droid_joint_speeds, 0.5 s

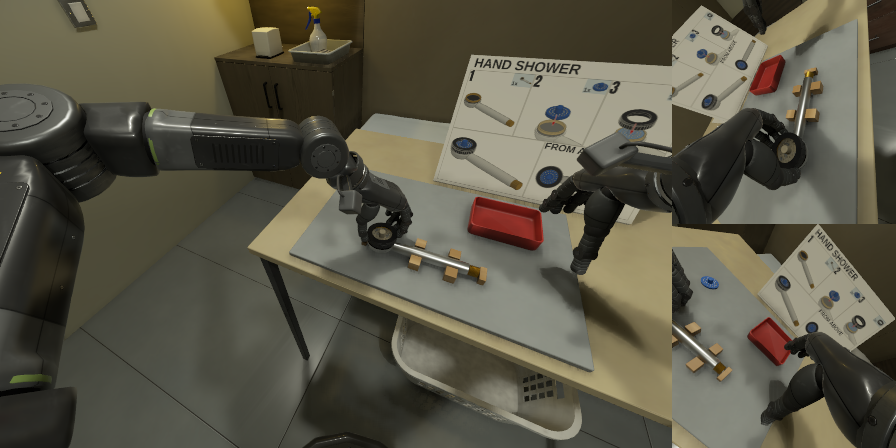R joints 101 59 -66 122 70 -93 58, 490 -232 140, 0 0 -100, 100 0 0, 96, tips 15 -12 123, 21 106 124, 4 106 125, -13 107 122, -28 104 102. L joints 120 32 -111 100 107 -41 -3, 521 28 50, -1 0 -100, -43 90 0, 52, tips 15 -13 124, 22 -81 125, 4 -80 125, -12 -73 122, -27 -75 109. Torso joints 168. Base. Camera 172 21 429, 67 20 -71, 23 -97 -4

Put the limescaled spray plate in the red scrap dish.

[-0.01, 0.00, -0.01, 0.00, -0.01, 0.01, 0.00, 0.00, 0.000, 0.000, 0.000, 0.000, 0.000, 0.000, 0.000, 0.000, 0.000, 0.000, 0.000, 0.000, 0.000, 0.000, 0.000, 0.08, -0.16, -0.01, 0.31, -1.19, -0.52, 2.32, 0.61, 0.002, -0.007, -0.003, -0.001, 0.005, -0.002, -0.001, 0.002, -0.002, 0.000, 0.000, 0.000, 0.000, 0.000, 0.000, 0.003, 0.000, 0.000, 0.000]
